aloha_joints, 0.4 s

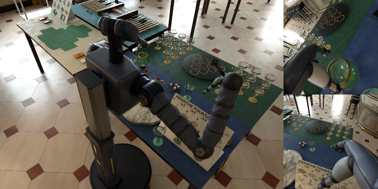R joints 1 68 58 119 107 -105 38, 330 -392 521, -1 50 -87, 100 0 0, 96, tips 15 -12 123, 21 106 124, 4 106 125, -13 107 122, -28 104 102. L joints 51 42 -28 47 73 -65 -46, 663 447 176, 0 0 -100, -87 49 0, 96, tips 15 12 123, 24 -104 125, 7 -106 125, -10 -40 66, -21 -39 60. Torso joints 777. Base. Camera -444 -698 1193, 50 52 -70, 73 -68 2
[0.891, 0.727, -0.491, 0.825, 1.271, -1.132, -0.796, 1.00, 0.015, 0.012, 0.123, 0.024, -0.104, 0.125, 0.007, -0.106, 0.125, -0.010, -0.040, 0.066, -0.021, -0.039, 0.060, 0.009, 1.192, 1.017, 2.080, 1.865, -1.841, 0.659, 1.00, 0.015, -0.012, 0.123, 0.021, 0.106, 0.124, 0.004, 0.106, 0.125, -0.013, 0.107, 0.122, -0.028, 0.104, 0.102, 0.777, 0.000, 0.000, 0.000]

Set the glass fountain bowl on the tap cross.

[0.871, 0.688, -0.480, 0.738, 1.279, -1.076, -0.875, 1.00, 0.015, 0.008, 0.125, 0.024, -0.100, 0.126, 0.007, -0.102, 0.125, -0.010, -0.040, 0.066, -0.021, -0.039, 0.060, 0.009, 1.191, 1.019, 2.081, 1.865, -1.842, 0.659, 1.00, 0.015, -0.012, 0.123, 0.021, 0.106, 0.124, 0.004, 0.106, 0.125, -0.013, 0.107, 0.122, -0.028, 0.104, 0.102, 0.777, 0.000, 0.000, 0.000]
